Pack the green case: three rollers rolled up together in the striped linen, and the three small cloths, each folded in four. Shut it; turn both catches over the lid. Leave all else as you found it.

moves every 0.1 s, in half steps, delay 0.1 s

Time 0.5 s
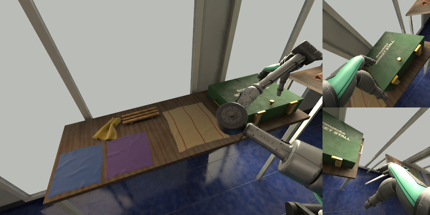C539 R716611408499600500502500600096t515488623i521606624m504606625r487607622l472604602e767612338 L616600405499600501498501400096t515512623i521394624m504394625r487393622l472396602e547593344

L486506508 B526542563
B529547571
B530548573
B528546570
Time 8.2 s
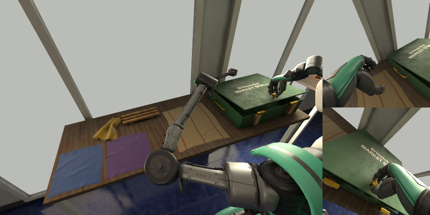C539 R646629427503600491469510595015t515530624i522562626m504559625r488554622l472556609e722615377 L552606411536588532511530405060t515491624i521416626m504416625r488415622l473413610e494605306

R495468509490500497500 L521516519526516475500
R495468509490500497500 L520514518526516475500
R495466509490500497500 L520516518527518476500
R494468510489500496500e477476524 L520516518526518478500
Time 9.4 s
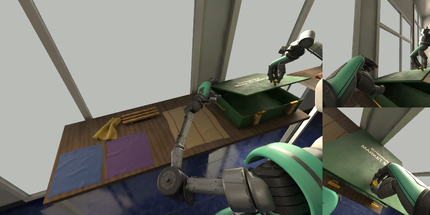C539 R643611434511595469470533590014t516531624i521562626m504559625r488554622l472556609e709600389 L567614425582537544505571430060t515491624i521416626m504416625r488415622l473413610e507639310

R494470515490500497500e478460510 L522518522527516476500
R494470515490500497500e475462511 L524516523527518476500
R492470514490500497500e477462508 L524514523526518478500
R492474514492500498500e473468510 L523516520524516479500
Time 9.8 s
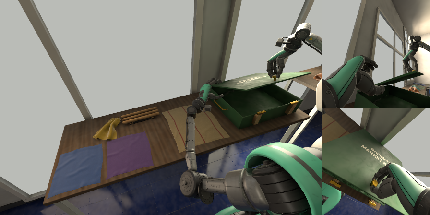C539 R642606437513592462471540587014t516531624i521562626m504559625r488554622l472556609e704592391 L571616429591515538510582443060t515491624i521416626m504416625r488415622l473413610e527656319

R493476512492500498500e478472506 L520510518520512481500
R495482509494500499500e485476503 L514508512515510486500
R495486504 L509504508510506490500
R496490502 L505502503506504494500
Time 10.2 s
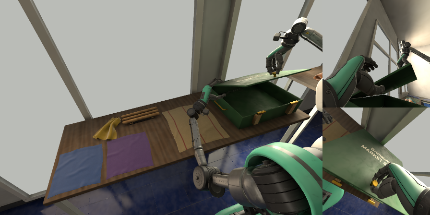C539 R642603439514590458472544585014t516531624i521562626m504559625r488554622l472556609e701588392 L575618432595502532515586451060t515491624i521416626m504416625r488415622l473413610e536659325

R498496499500500500500
hold
L498500499
hold
Rt502518494i499484494 L504500500t500494500i500505500m500506500r500506500l500504500
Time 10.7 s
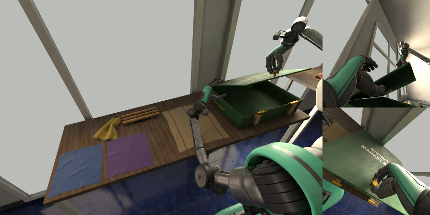C539 R642602439514590458472544585014t516531624i521562626m504559625r488554622l472556609e701587392 L575618432595500531516586452060t515491624i521416626m504416625r488415622l473413610e538659326

L512498502t500489500i500511500m500511500r500511500l500510500
L524498507t500488500i500512500m500512500r500512500l500510499
L533498510t500489500i500512500m500511500r500511500l500509499e508502509
L541500512t500492500i500506500m500505500r500505500l500503500
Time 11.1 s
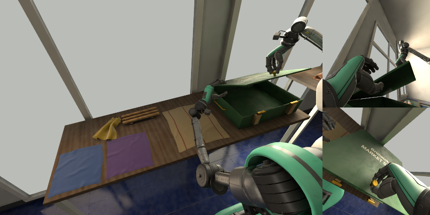C539 R642602439514590458472544585014t516531624i521562626m504559625r488554622l472556609e701588392 L579618434595500531516586452034t515478624i521429626m504429625r488428622l473425609e540659328

L544500511t500498500i500504500m500504500r500504500l500505500
L546498512m500501500
L546500512501500503500t500496499i500504499m500503499
L541498512t500498500i500501500m500501500
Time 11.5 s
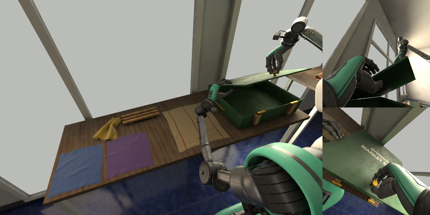C539 R642602439514590458472544585014t516531624i521562626m504559625r488554622l472556609e701588392 L587618436595500531516586452028t515476624i521433626m504432625r488432622l473430609e543659330

L534494513i500499500
L526492510m500499500
L520492509i500499500
L510494506
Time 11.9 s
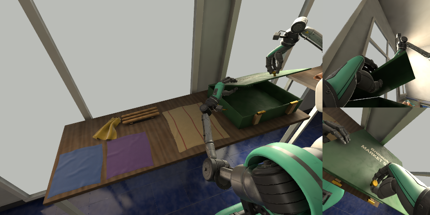C539 R642602439514590458472544585014t516531624i521562626m504559625r488554622l472556609e701588392 L594618439595501531515587452026t515474624i521433625m504433625r488432622l473430609e547658333

L503496502
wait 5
L499498497
hold
hold
L498498499
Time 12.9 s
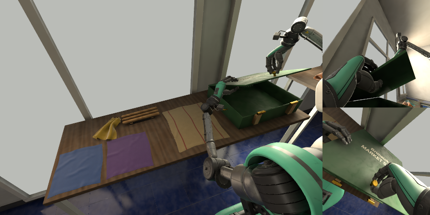C539 R642602439514590458472544585014t516531624i521562626m504559625r488554622l472556609e701588392 L595617439595501531515587452026t515474624i521433625m504433625r488432622l473430609e548658334

hold
R498496499t501509498i499491498m501497499
Rt500501500i500499500m500499500e501492498
R497494498t500499500i500501500m500501500r500501500l500501500 L500496500
Rt500499500i500502500m500502500r500502500l500502500e502484497 L500494500501500498500
R499496497t500495500i500506500m500507500r500509500l500508500
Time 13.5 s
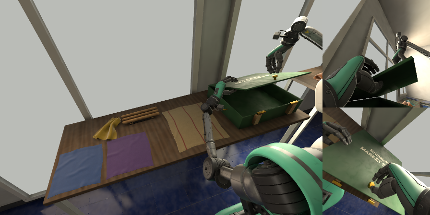C539 R641601439514590458472544585016t516530624i521563626m504560625r488554622l472557609e701586392 L595617439595501531515587452030t515478625i521433625m504433625r488432622l473430609e548658334

Rt500490500i500510499m500511500r500517500l500514500e507484495 L502494501t500495499
Rt500487500i500513499m500514500r500520500l501515500 L501496503t501493499
R500498500i500509499l500512500
Rm500506500r500507500l500510500e501492494 L500496500499498497500t501492499
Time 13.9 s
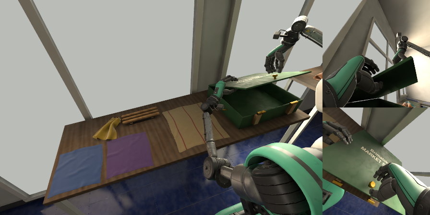C539 R641601439514590458472544585039t515520624i521575626m504573625r488573622l472572610e701584391 L595616440595500531515587453030t514478625i521433625m504433625r488432622l473430609e548658334

Rt500499500 Lt501492499
L500498500500500500500t501492498
Lt501492498
L500498500
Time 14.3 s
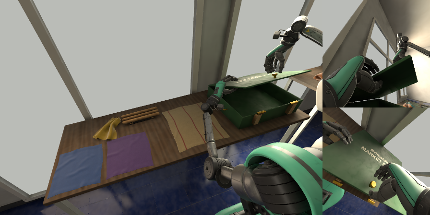C539 R641601439514590458472544585045t515517624i521577625m504577625r488577622l472579610e702583391 L595616440595500531516587453027t515475624i521433625m504433625r488432622l473430609e549657334

R500496500 Lt501493499
R499484506
R498468511502500501500e487478499
R505452499508500502500e505470487
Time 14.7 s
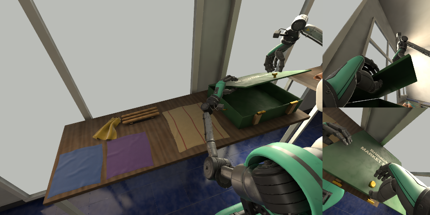C539 R641599440514590458472544585045t515517624i521577625m504577625r488577622l472579610e701583391 L595616440595500531516587453026t515473624i521433625m504433625r488432622l473430609e548657334

R518442476516500504500
R532446452524500507500 Lt501495499
R541456433526500508500
R543470425526500510500
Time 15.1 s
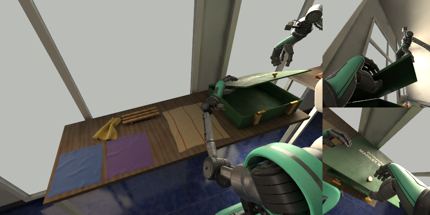C539 R646589433510595472470530591045t515517624i521577625m504577625r488577622l472580610e710579385 L595616440595500531516587453025t515473624i521433625m504433625r488432622l473430609e548658334

R540482422526500510500
R539502421525500509500
R538518422522500506500
R534526429519500506500 Lt501496499
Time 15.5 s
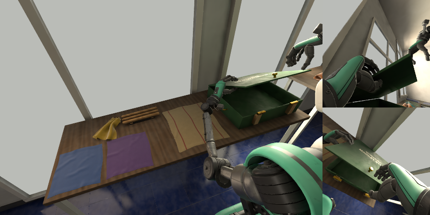C539 R653587420504599488469513594045t515517624i521577625m504577625r488577622l472580610e722583376 L595616440595500531516587453025t515473624i521433625m504433625r488432622l473430609e548658334

R529524438518500505500
R522518453511500504500
R514512467508500502500
R507506483
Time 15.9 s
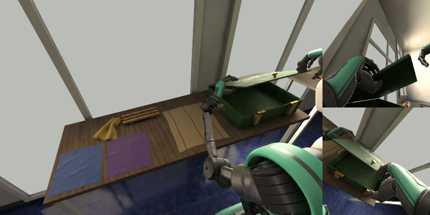C539 R658592409501600500469500595045t515517624i521577625m504577625r488577622l472580610e734590363 L595616440595500531516587453026t515473624i521433625m504433625r488432622l473430609e548658334

hold
hold
Lt502496500
hold
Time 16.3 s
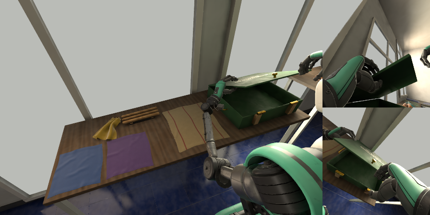C539 R659592408500600500469500595045t515517624i521577625m504577625r488577622l472580610e734591362 L595616440595500531516587453026t515474625i521433625m504433625r488432622l473430609e548658334

L499494502498498499500
L500488507493498496500
L499480513489498491500
L498472520484496488500t501494499
L495468525480496486500e484488507
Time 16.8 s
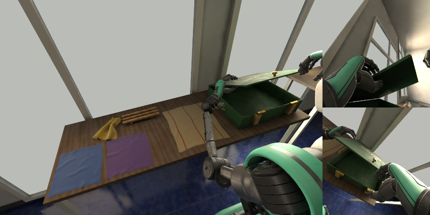C539 R659592408500600500469500595045t515517624i521577625m504577625r488577622l472580610e734591362 L595614441595499532519584449027t516475625i521433625m504433625r488432622l473430609e548657334

L492468526477494487500t500494498
L491470527477494487500
L491470527480494486500
L490472529480494486500
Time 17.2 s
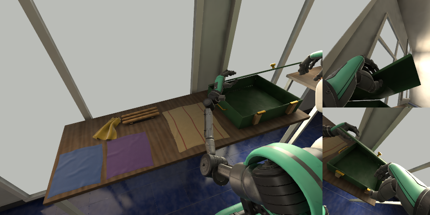C539 R659592408500600500469500595045t515517624i521577625m504577625r488577622l472580610e734591362 L593608446593495536527574438026t516473624i521433625m504433625r488432622l473430609e545655336

L490474529479492488500t499496499
L489474531477492487500
L489474531477492487500
L489476531476494489500t499496500
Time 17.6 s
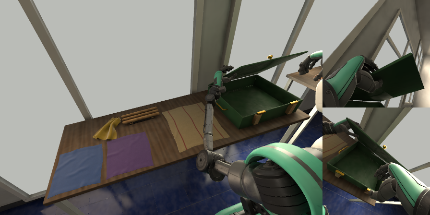C539 R659592408500600500469500595045t515517624i521577625m504577625r488577622l472580610e734591362 L591602453591491541538559429025t516473624i521433625m504433625r488432622l473430609e539649340

L489478531478494490500t498496500
L488478532478492490500t498497500
L490480533478492490500
L490480533478492490500
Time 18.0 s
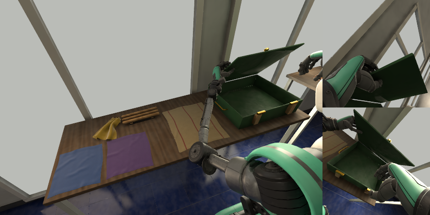C539 R659592408500600500469500595045t515517624i521577625m504577625r488577622l472580610e734591362 L590598458589491545544546423025t515473625i521433625m504433625r488432622l473430609e532641343

L492486530480492491500t500497499
L491490525485494494500
L492492518489496496500e480448511
L493494512492496498500
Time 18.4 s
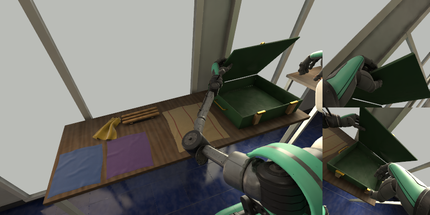C539 R659592408500600500469500595045t515517624i521577625m504577625r488577622l472580610e734591362 L587594465586492551551532420026t514473624i521433625m504433625r488432622l473430609e525627347

hold
Lt501497499
hold
hold
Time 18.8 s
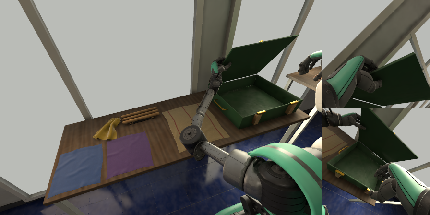C539 R659592408500600500469500595045t515517624i521577625m504577625r488577622l472580610e734591362 L587594466585493552552530420025t514473624i521433625m504433625r488432622l473430609e524624347

Lt501498500
B502500500
B503500500
B505500500
B506500500
B508500500
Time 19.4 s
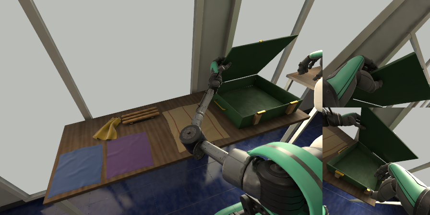C539 R658592409500600500469500595045t515517624i521577625m504577625r488577622l472580610e734591363 L587594467585493552552530420026t515474624i521433625m504433625r488432622l473430609e523624348

B509500500
B510500500
B511500500
B511500500
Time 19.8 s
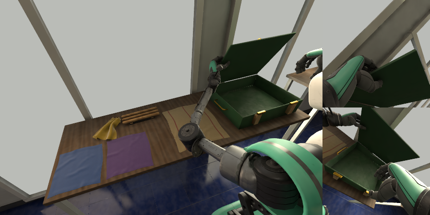C539 R657592412500600500469500595045t515517624i521577625m504577625r488577622l472580610e733591366 L585594470585493552552530420026t516474624i521433625m504433625r488432622l473430609e522624351

B511500500
B511500500
B511500500
Lt499497500 B510500500
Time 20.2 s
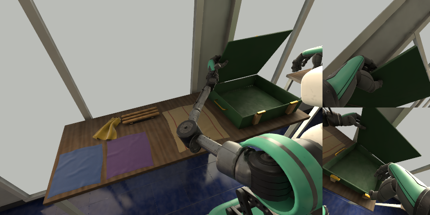C539 R656592417500600500469500595045t515517624i521577625m504577625r488577622l472580610e731591372 L584594475585493552552530420026t516474624i521433625m504433625r488432622l473430609e520624357

B508500500
B507500500
B505500500
B504500500
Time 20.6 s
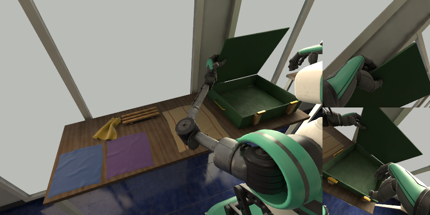C539 R655592420500600500469500595045t515517624i521577625m504577625r488577622l472580610e730591374 L583594478585493552552530420025t515473625i521433625m504433625r488432622l473430609e520624359

Lt499498499
hold
B502500500
B504500500
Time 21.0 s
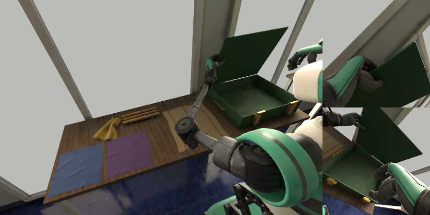C539 R655592421500600500469500595045t515517624i521577625m504577625r488577622l472580610e730591375 L583594479585493552552530420025t515473624i521433625m504433625r488432622l473430609e519624360

B506500500
B507500500
Lt500499500 B509500500
B509500500
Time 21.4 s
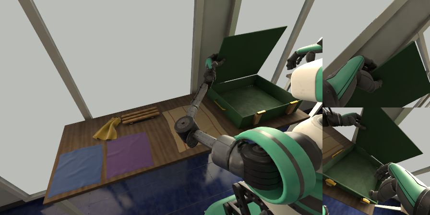C539 R654592423500600500469500595045t515517624i521577625m504577625r488577622l472580610e729591377 L582594480585493552552530420025t515473624i521433625m504433625r488432622l473430609e519624362

B510500500
B511500500
B511500500
B510500500
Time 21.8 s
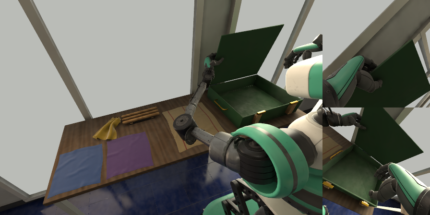C539 R653592427500600500469500595045t515517624i521577625m504577625r488577622l472580610e728591382 L581594485585493552552530420026t515473624i521433625m504433625r488432622l473430609e517624367

B509500500
B509500500
B507500500
B505500500
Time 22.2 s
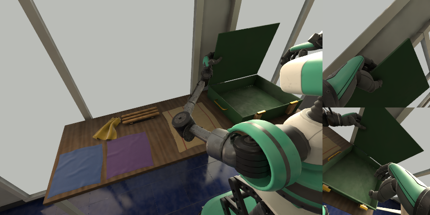C539 R651592431500600500469500595045t515517624i521577625m504577625r488577622l472580610e727591385 L579594488585493552552530420026t515473624i521433625m504433625r488432622l473430609e516624370

Lt500500499 B503500500
hold
hold
Lt500500501
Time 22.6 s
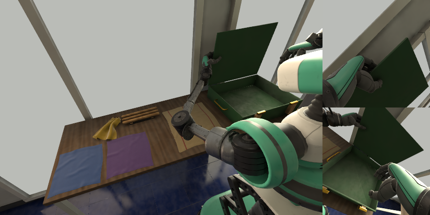C539 R651592432500600500469500595045t515517624i521577625m504577625r488577622l472580610e726591386 L579594490585493552552530420026t515473624i521433625m504433625r488432622l473430609e516624371

hold
hold
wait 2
L500500500497498498500
L500502504493496496500
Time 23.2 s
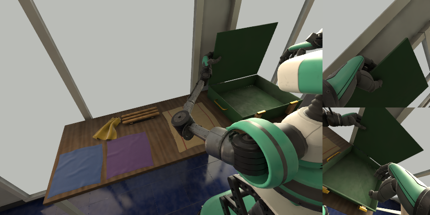C539 R651592432500600500469500595045t515517624i521577625m504577625r488577622l472580610e726591386 L579594489585493552552529420026t515473625i521433625m504433625r488432622l473430609e516624371

L499502506489494496500e486458504
L497506510487492495500e485446505
L497506510485492494500
L497508510482492495500
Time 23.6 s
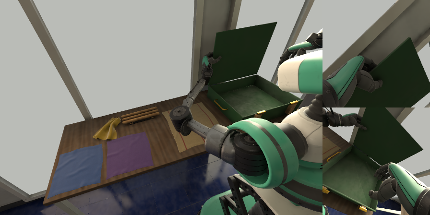C539 R651592432500600500469500595045t515517624i521577625m504577625r488577622l472580610e726591386 L579595491582494557557520420026t515474625i521433625m504433625r488432622l473430609e513614372

L499508509482492495500e495430509
L501508510482492495500e499412509
L511510509481494494500e517378514
L504508509482492495500e536346509
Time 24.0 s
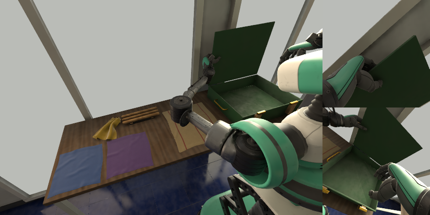C539 R651593432500600500469500595045t515517624i521577625m504577625r488577622l472580610e726591386 L579597493579497561561509421026t515474625i521433625m504433625r488432622l473430609e513604373

Re499498497 L502510508484492496500e570330510
L485506510486490497500e597340503
L483500509489492498500e604374500
L482494508494492499500e593414498
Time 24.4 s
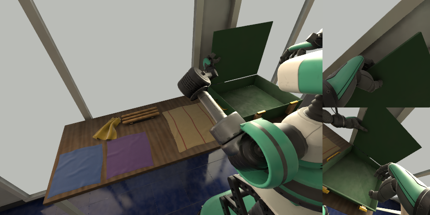C539 R651593432500600500469500595045t515517624i521577625m504577625r488577622l472580610e726591386 L578598495575500566566499425026t515474625i521433625m504433625r488432622l473430609e529568375

L492496502e561454498
hold
hold
hold
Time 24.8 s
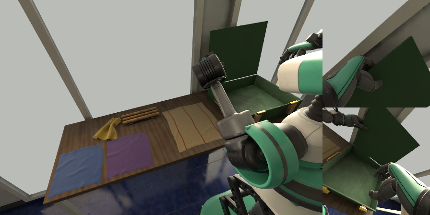C539 R651593432500600500469500595045t515517624i521577625m504577625r488577622l472580610e726591386 L577598496574501567567497426026t515474625i521432626m504433625r488432622l473430609e537562374

Li500501500
hold
hold
L503502499
L504502500
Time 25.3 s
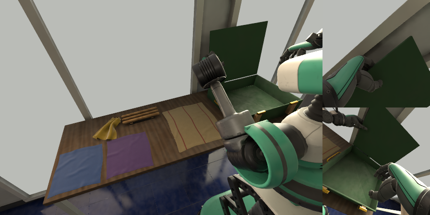C539 R651592432500600500469500595045t515517624i521577625m504577625r488577622l472580610e726591386 L577598496574501567567497426026t515474625i521432626m504433625r488432622l473430609e537562374

Li500502499
hold
hold
L493498500497500498500i500501500
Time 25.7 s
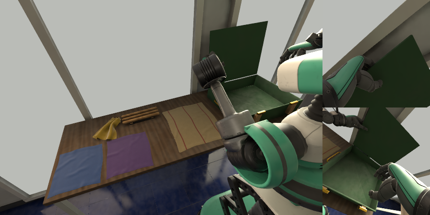C539 R651592432500600500469500595045t515517624i521577625m504577625r488577622l472580610e726591386 L577598496574501567567497426026t515474625i521433625m504433625r488432622l473430609e537563375

L484498504494500499500e484506500
L472498505494498499500e467510493
L463498500e455516490
L457500494498500499500i500500501e450518487
